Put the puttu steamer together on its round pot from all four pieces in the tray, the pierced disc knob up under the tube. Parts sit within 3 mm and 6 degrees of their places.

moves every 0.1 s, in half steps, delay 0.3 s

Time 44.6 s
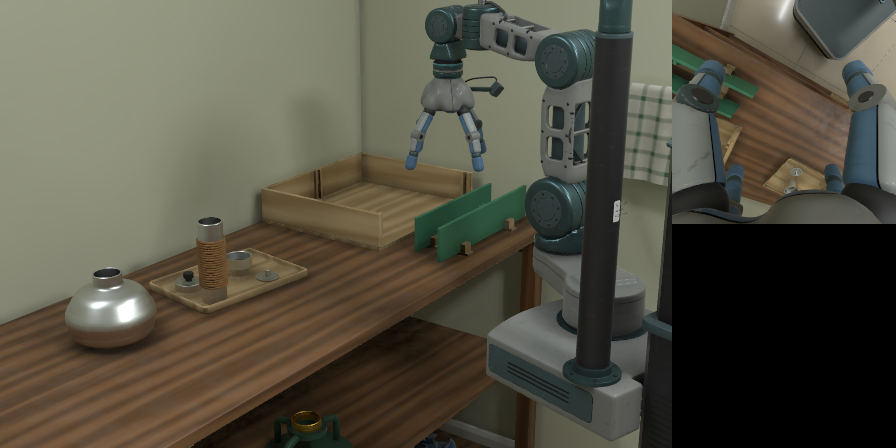C519 R552636743500600500418500443160t500407658i593500658m500593658r407500658e600580691

hold
B500500503
B500500510
B500500521
B500500532
B500500542
R499498497 B500500550
B500500557
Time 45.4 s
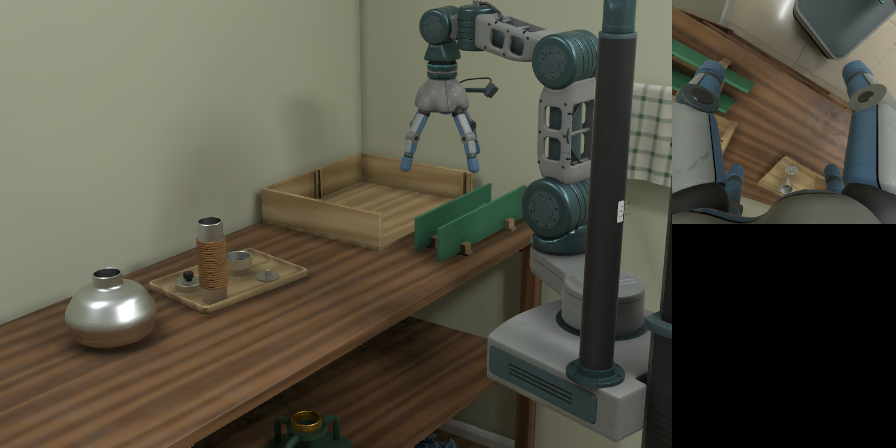C519 R548636741500600500420500439160t500407658i593500658m500593658r407500658e599580690

R498500499 B500500564
R498500499 B500500569
B500500574
B500500577
B500500579
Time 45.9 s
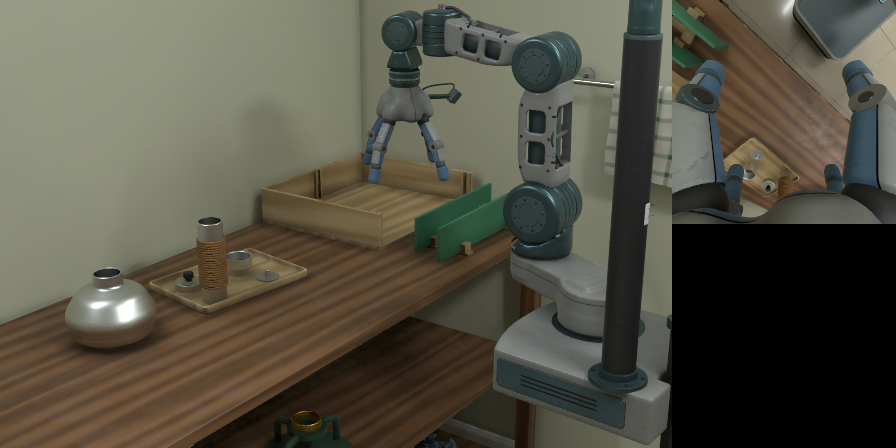C519 R527636723500600500435500424160t500407658i593500658m500593658r407500658e588580685

B500500579
B500500578
B500500575
B500500571
B500500566
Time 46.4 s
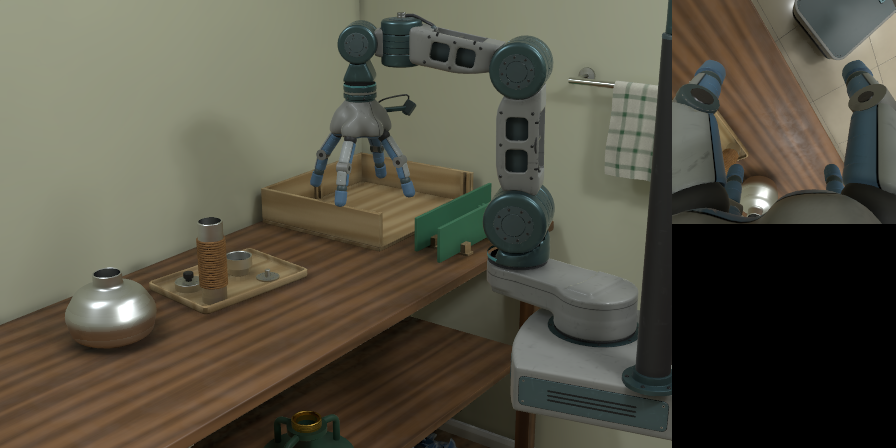C519 R506636692500600500460500408160t500407658i593500658m500593658r407500658e576580674

B500500559
B500500552
B500500543
B500500534
R501500503 B500500524
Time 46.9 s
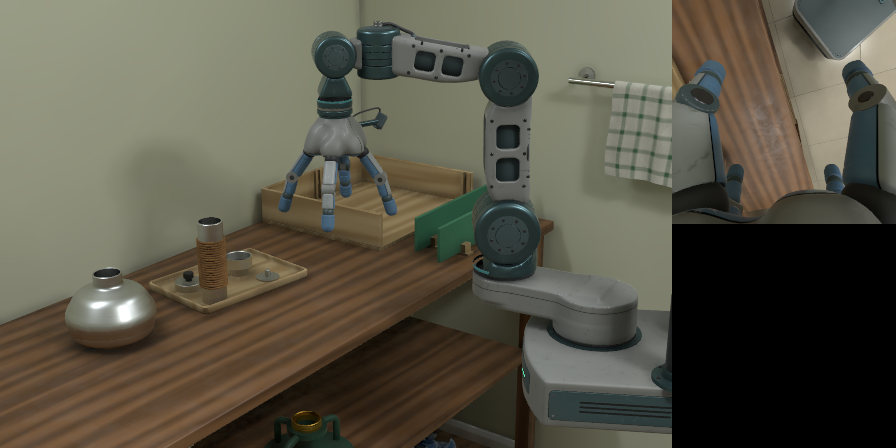C519 R496636662500600500485500401160t500407658i593500658m500593658r407500658e567580661

B500500515
R499502504 B501500507
R499502502 B506500508
B514500518
B523501532
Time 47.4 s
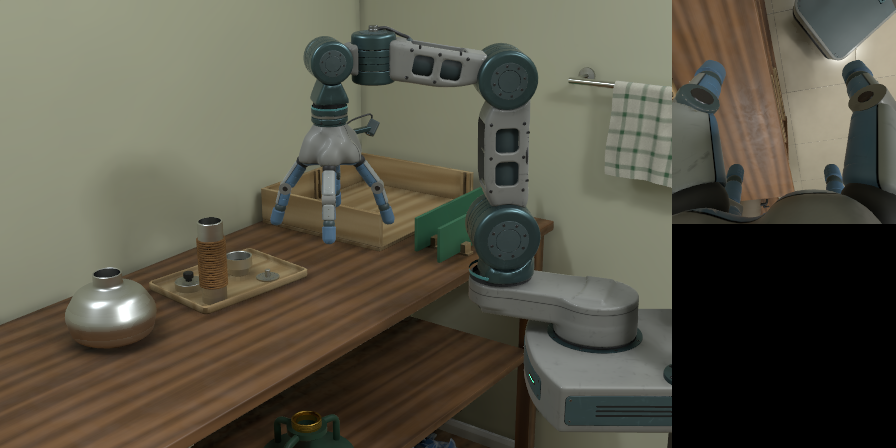C519 R494636649500600500495500400160t500407658i593500658m500593658r407500658e565580655

R497500497 B531501544
B539502553
B545502561
R499500497 B549503568
R501500498 B553504572
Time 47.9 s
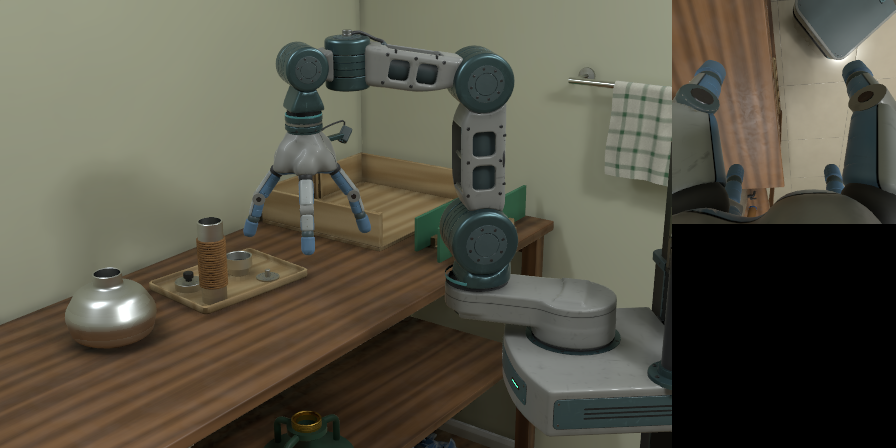C519 R481636636500600500506500400160t500407658i593500658m500593658r407500658e554580650

B555504575
B555504574
B554504573
B552503569
B548503563
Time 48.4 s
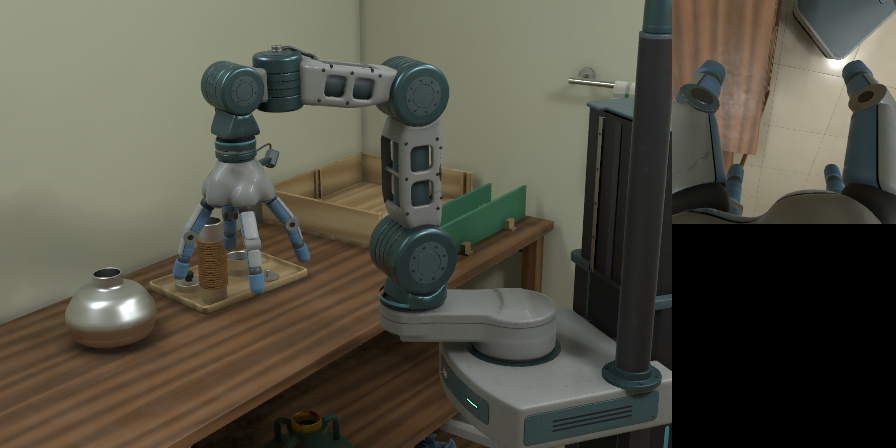C519 R458636596500600500533500406160t500407658i593500658m500593658r407500658e525580631

B542503557
B535502549
B528501536
B520501525
R499500502 B511501515
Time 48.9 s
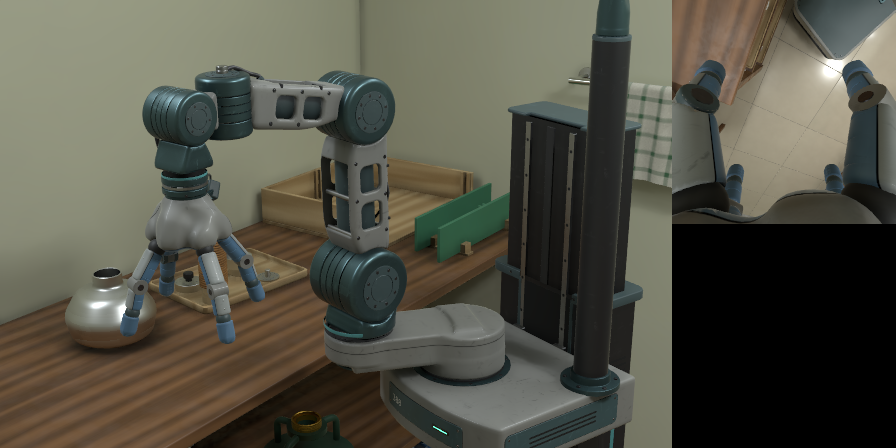C519 R448636555500600500555500417160t500407658i593500658m500593658r407500658e502580604

R501500504
hold
hold
hold
hold
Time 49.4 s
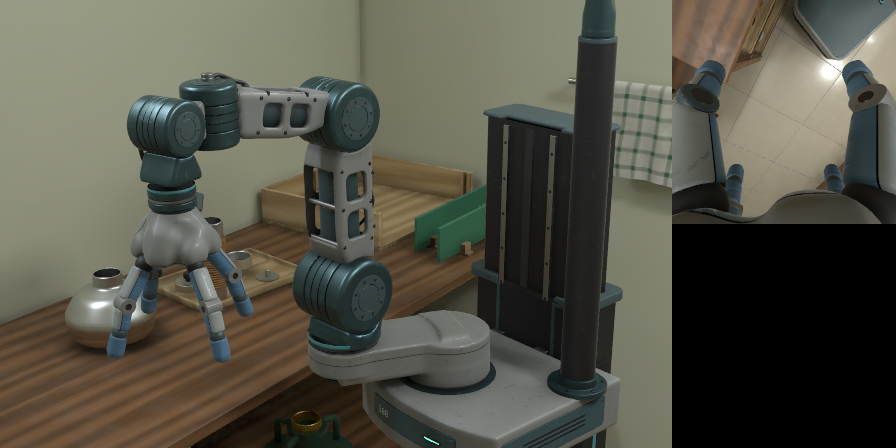C519 R446636544500600500561500420160t500407658i593500658m500593658r407500658e496580594

hold
R499492523500504500500t500511500i490500500m500490500r510500500 B500500500
R498482552500510500500t500512500i488500500m500488500r512500500
R497476581500520500500t500511500i489500500m500489500r511500500
R497474596500526500500t500511499i490500499m500490499r510500499
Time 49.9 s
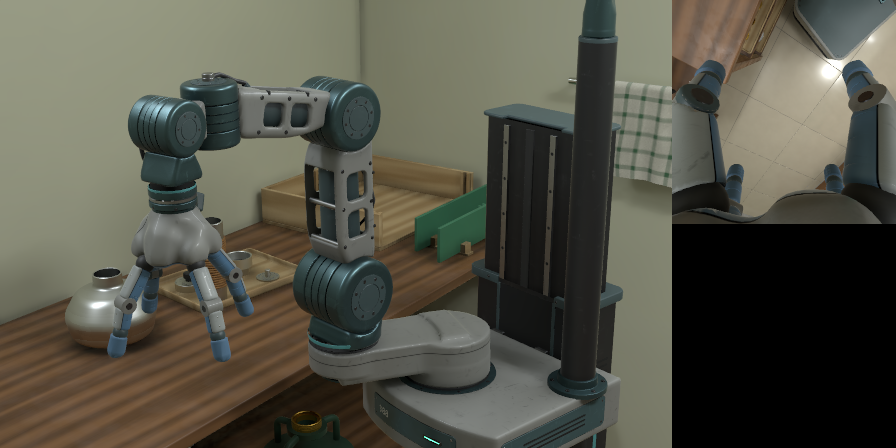C519 R446636545500600500561500420160t500407658i593500658m500593658r407500658e496580595

R496474604500530500500t500511500i490500500m500489500r510500500
R497476608500532500500t500511500i489500500m500489500r511500500
R497480608499534502500t500512500i489500500m500489500r511500500
R497484608500532500500t500511500i489500500m500489500r511500500
R496488610500532500500t500511500i489500500m500489500r511500500
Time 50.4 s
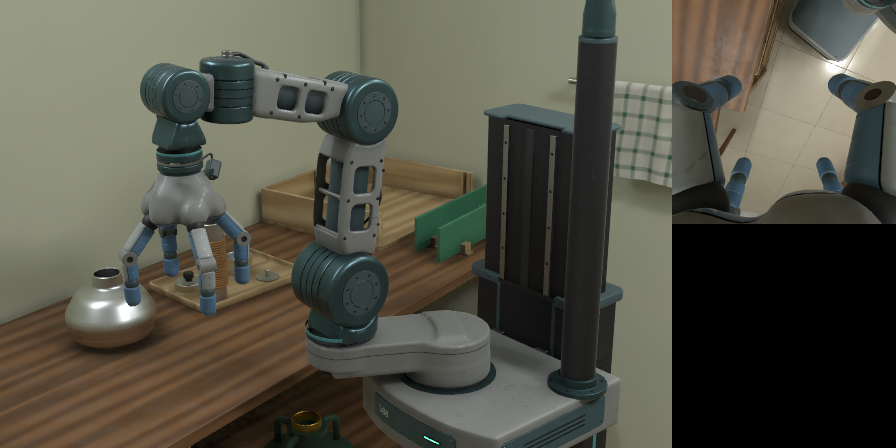C519 R445630568499600499542500409127t500428658i574500658m500574658r426500658e503581606

R496492610502532501500t500512500i489500500m500489500r511500500
R496494610502532501500t500512500i489500500m500489500r511500500
R496496610502532501500t500505500i488500500m500488500r512500500
R496498610502532501500t500505500i490500500m500490500r510500500
R496500610502532501500t500509498i489500498m500489498r511500498
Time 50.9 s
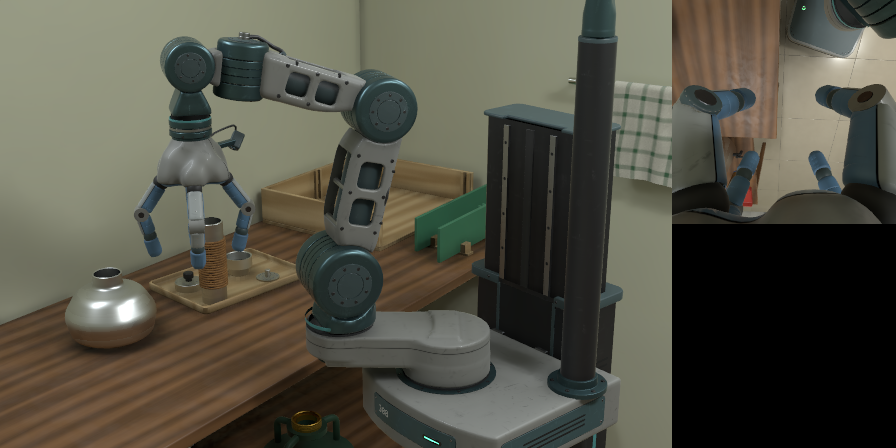C519 R445627597498600499513499401092t500447658i558500658m500558658r442500658e512582615

R494502609500532500500t500503500i496500500m500497500r504500500
R494506609500532500500r501500500
R496508610501532503500
R496510610501532503500t500499500i501500500
R496510610502532501500
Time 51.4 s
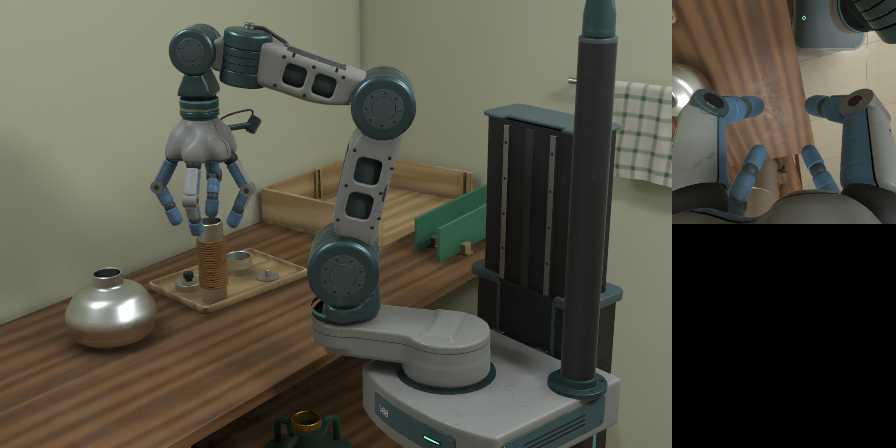C519 R444627627498600499483498401070t500456657i545500657m500545657r455500657e514582620

R494514611502532501500
R494516609501532503500
R496518610501532503500
R496522610502532501500e468498561
R494526609502532501500e461504582
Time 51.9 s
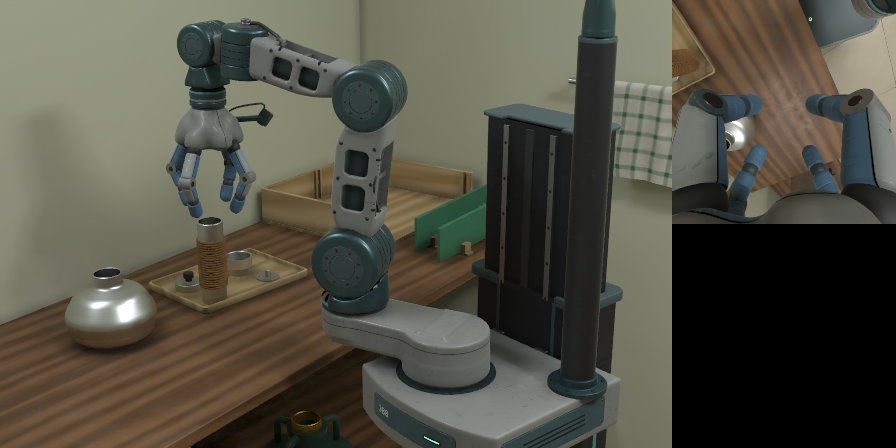C519 R443629656497600499455498411073t500454658i546500658m500546658r455500657e510581626

R496528610502532501500e455514588
R498528604502532501500e454524580
R499528602501532503500e457528570
R498530604499532502500e458532564
R498532606500532500500e462534561
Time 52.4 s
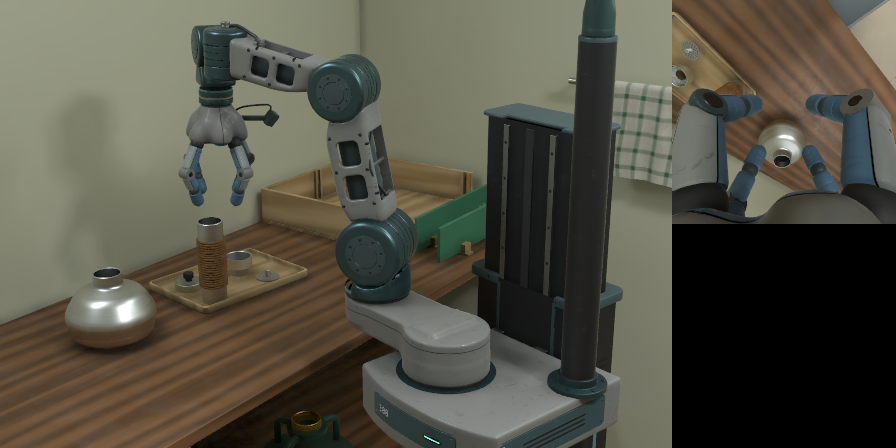C519 R443635685496600500431498428073t500454658i546500658m500546658r455500657e500581645

R496534604502532501500e462536559
R497536602501532503500
R497538602501532503500
R497542600501528503500
R497546596501522503500
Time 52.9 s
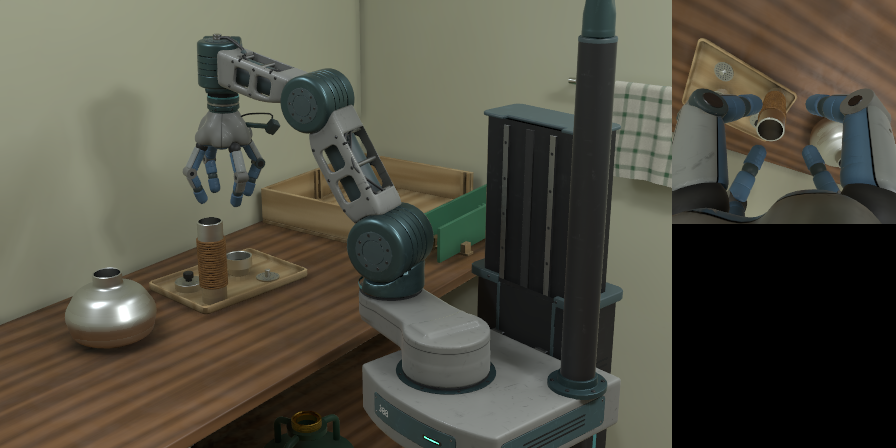C519 R442644713496600501413497451073t500454658i546500658m500546658r455500657e489590662

R497554594502514501500
R496560591
R495568582
R495578574
R496586558
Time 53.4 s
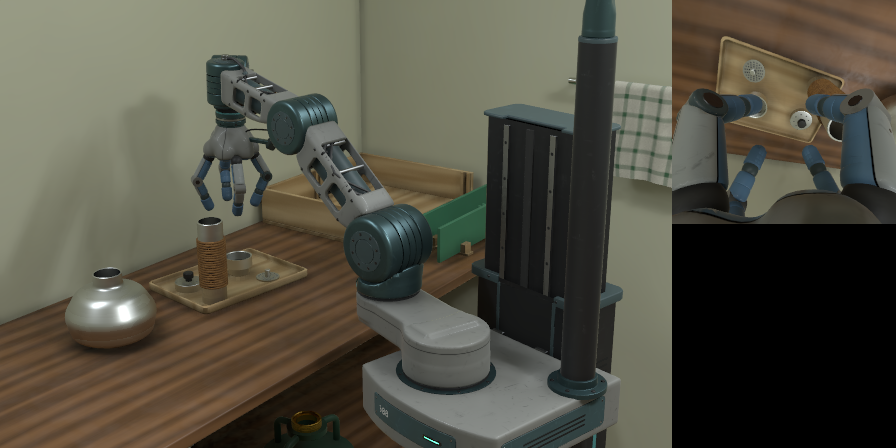C519 R443658739496600502405497470073t500454658i546500658m500546658r455500657e482604679

R497588541
R497574524
R496554511
R497528503
hold
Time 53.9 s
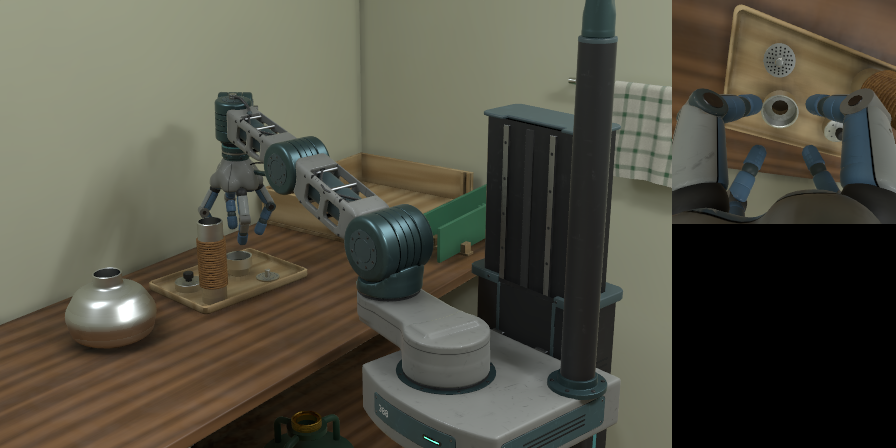C519 R443680754496600502405497470073t500454658i546500658m500546658r455500657e478626692

hold
hold
hold
R500522500
R497542501
R497548503
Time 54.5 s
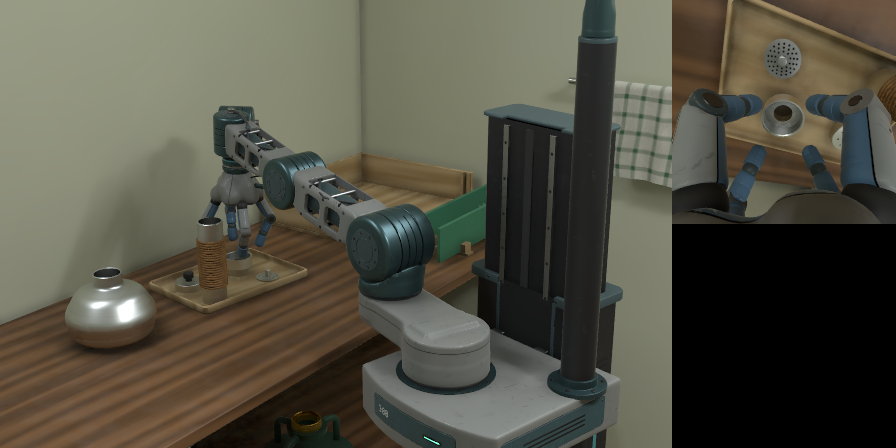C519 R442685755495600503405496470073t500454658i546500658m500546658r455500657e477634694

R499538502
R500522500
hold
hold
Rt500506500i494500500m500493500r506500500
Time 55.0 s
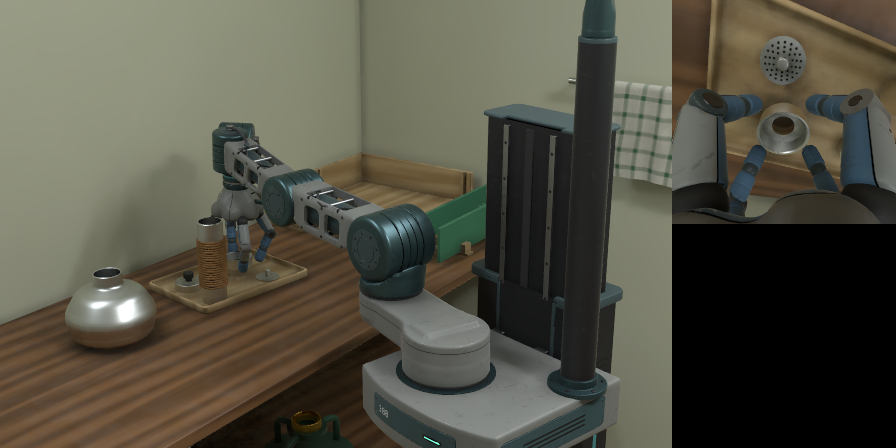C519 R442694755495600503405496469073t500454658i546500658m500546658r455500657e476642695

Rt500512500i488500500m500487500r512500500
Rt500512500i488500500m500487500r512500500
Rt500512500i488500500m500488500r512500500
Rt500502499i497500499m500495498r504500499
Rt500506496i490500495m500488494r511500495
Rt500511494i483500492m500481491r518500492
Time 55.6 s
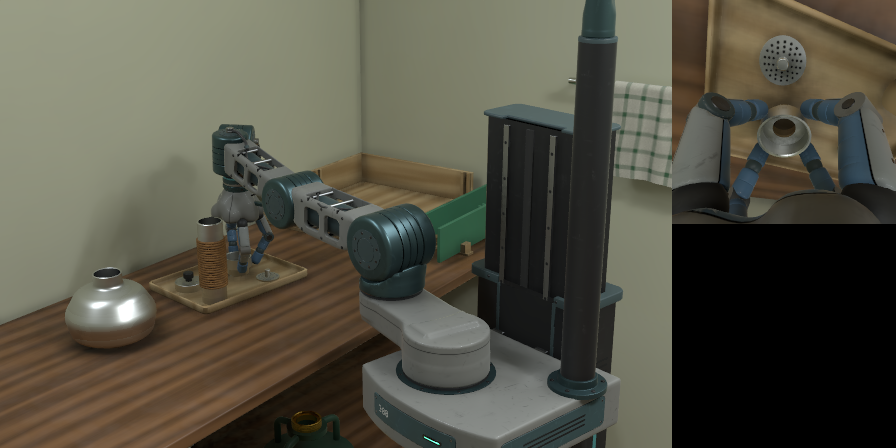C519 R442695755495600503405496470055t500463658i537500658m500537658r463500658e476643695

Ri482500493
Ri483500494
hold
hold
R500496500
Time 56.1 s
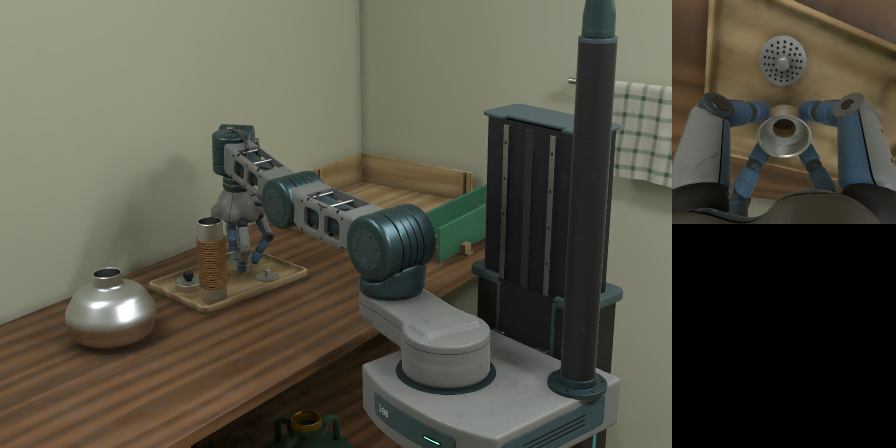C519 R442695756495600503405496470053t500464656i536500657m500536657r464500657e476643695

R500484500e503486503
R501470498e502472501
R503456499e500460500
R501458498e500460500
R500456500e502456501
R500460500e501460503
R500458500e499460502
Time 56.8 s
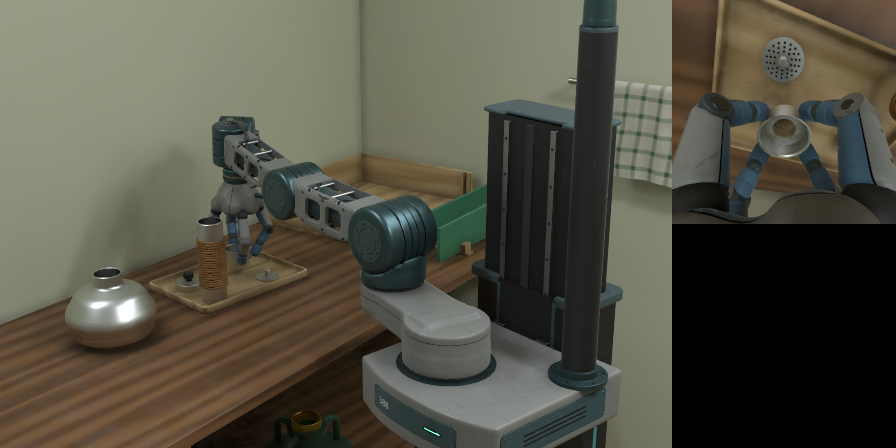C519 R442689755495600503405496470053t500464656i536500657m500536657r464500657e477638695

R500454500e499456502
R500454500e499456502
R500454500e499456502
R500458500e498458499
R501464498e499466502
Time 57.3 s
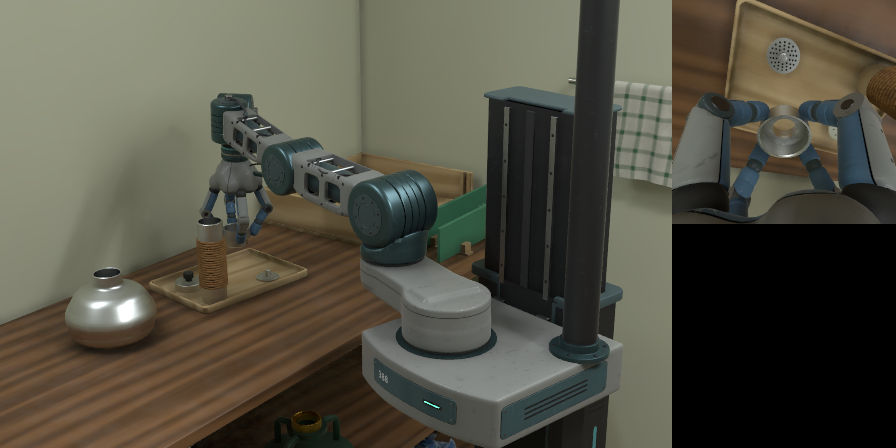C519 R442677756495600503405496470053t500464656i536500657m500536657r464500657e477626695

R501478498e498478499
hold
hold
hold
hold
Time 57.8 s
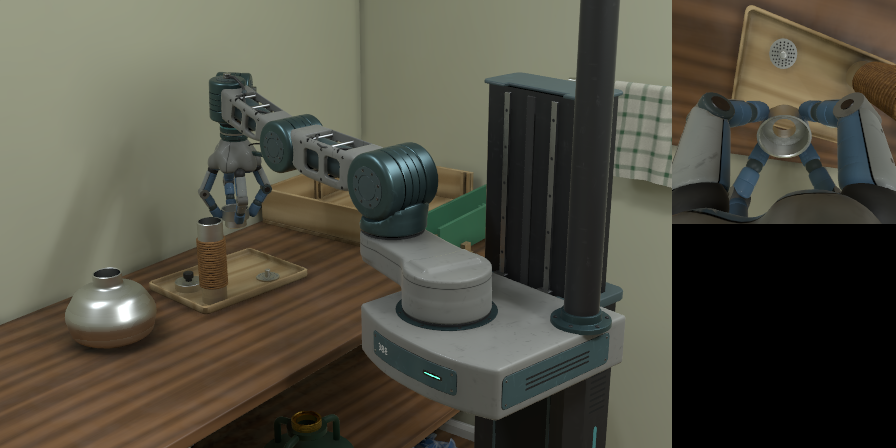C519 R442667755495600503405496470053t500464656i536500657m500536657r464500657e477616695

hold
R490480493
R476462482
R457450463
R443450448
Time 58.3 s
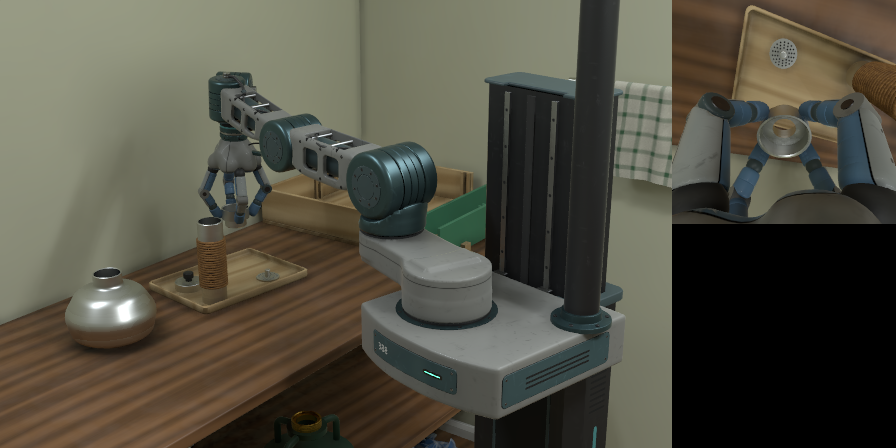C519 R442667755495600503405496470053t500464656i536500657m500536657r464500657e477616695

R432456438
R429464433
R428476429
R431484426
R433494422
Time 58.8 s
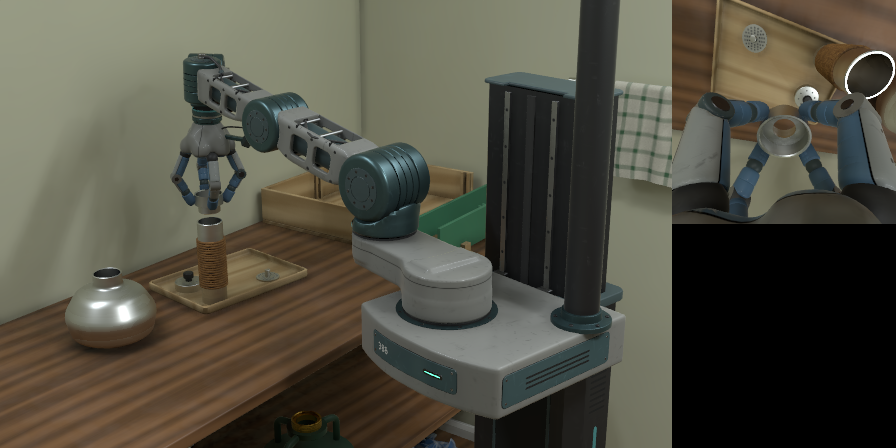C519 R428655743495600503405496470053t500464656i536500657m500536657r464500657e470605688

R435500420
R438506419498498499500
R441508416
R446510413
R448514412
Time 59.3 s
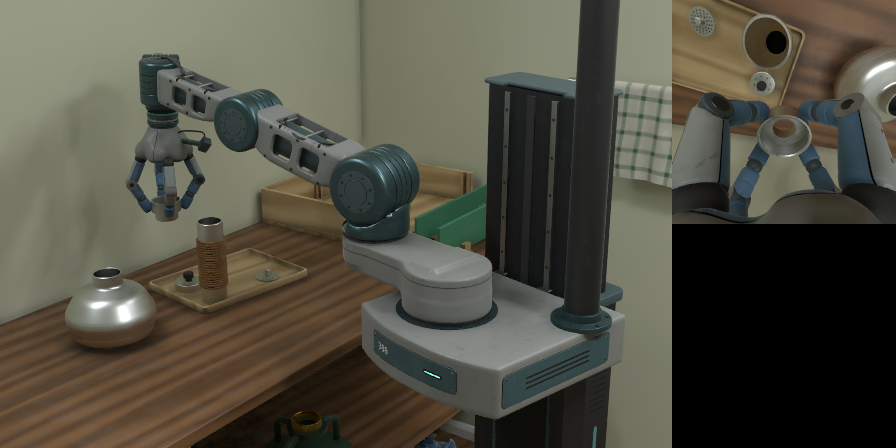C519 R409653723495600503405496470053t500464656i536500657m500536657r464500657e459600675

R453516411
R458516409
R463516406
R469516412
R480518433
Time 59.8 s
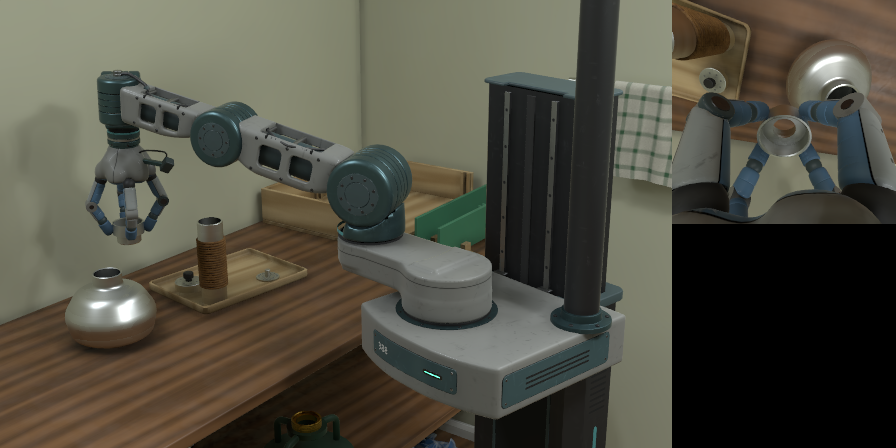C519 R395657700495600502405496469053t500464656i536500657m500536657r464500657e450603662

R489514457
R498510480
R500502494t500510497m500482494r518500493
hold
hold
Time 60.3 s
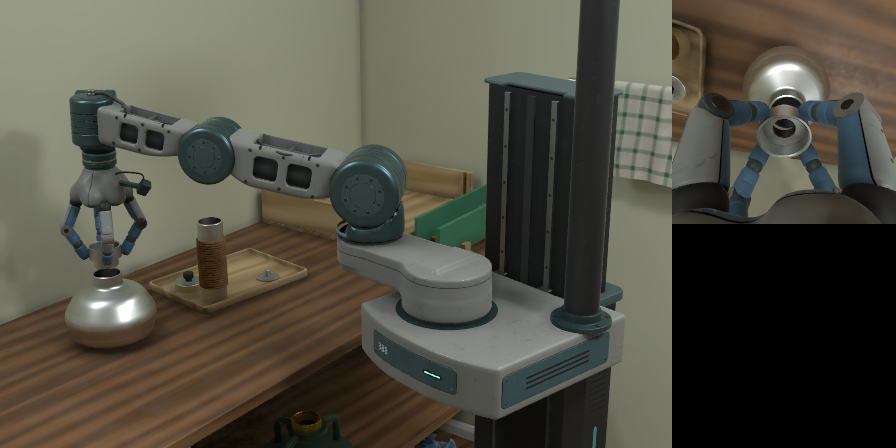C519 R389661682495600502405496469053t500464656i536500657m500536657r464500657e446607651

R501500498
R501504498
R500506500
R500506500
R501508498
R501508498e509510505
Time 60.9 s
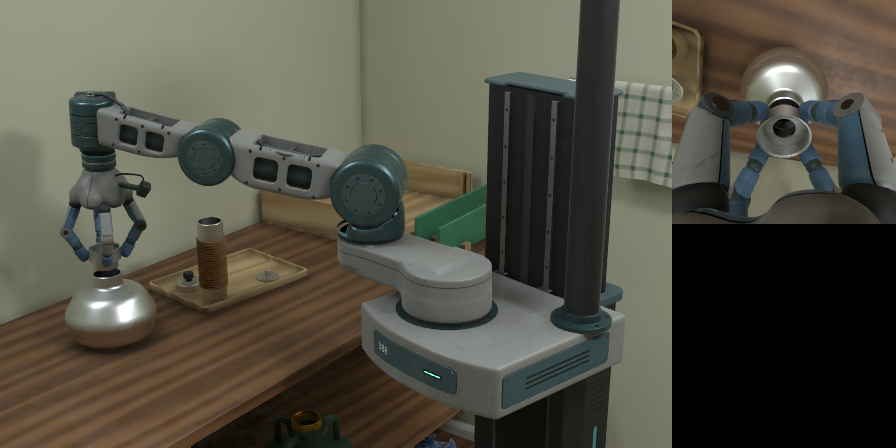C519 R389661682495600502405496469053t500464657i536500657m500536657r464500657e446608651

R500510500
R501508503
R500512500
R501510498
R500508500
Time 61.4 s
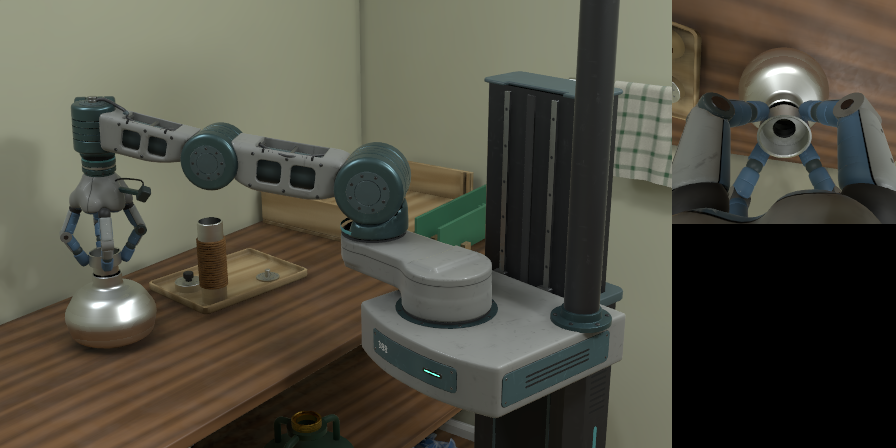C519 R389663682496600502405496469053t500464657i536500657m500536657r464500657e447610652

R500510500
R501512498
R501510498
R500508500
hold
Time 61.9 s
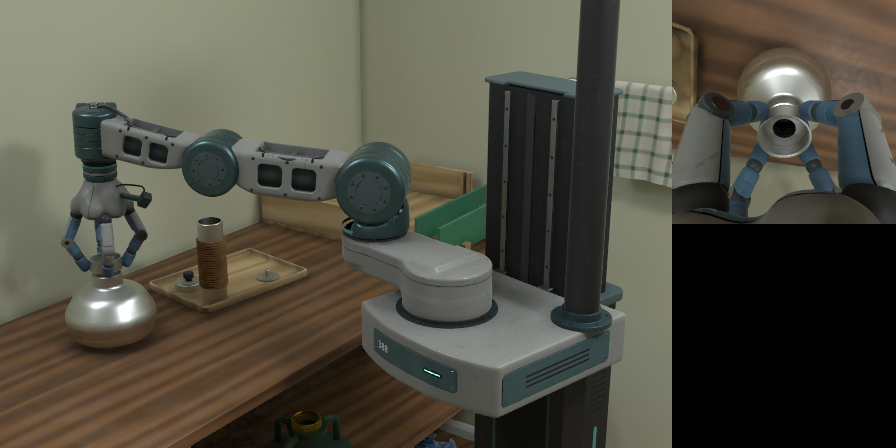C519 R389666682495600502405496469053t500464657i536500657m500536657r464500657e447613652

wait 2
R500500500t500507498i487500496m500486496r514500495
Rt500502500i496500499m500495499r505500499
Rt500499500i501500500m500501500r499500500
Rt500497500i503500500m500503500r497500500
Rt500495500i505500500m500505500r495500500
Rt500492500i507500500m500508500r492500500
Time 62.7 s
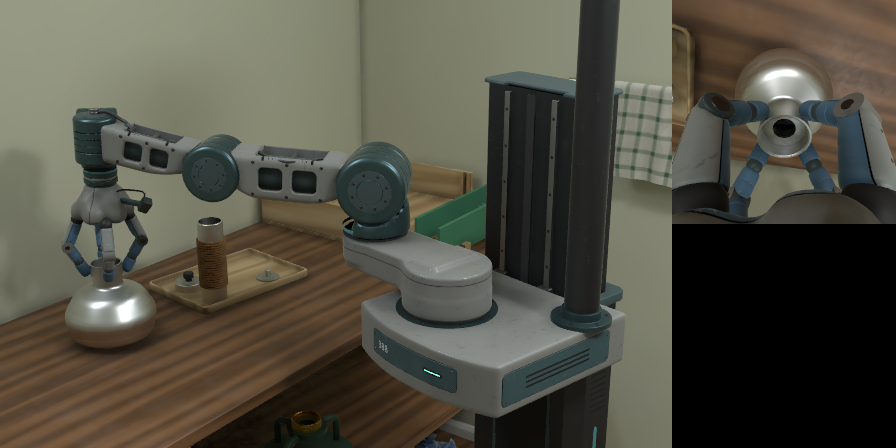C519 R389668682495600502405496469055t500463657i537500657m500537658r463500657e447615652

Rt500494500m500506500
Rr496500500
hold
hold
R502476501
R508450507
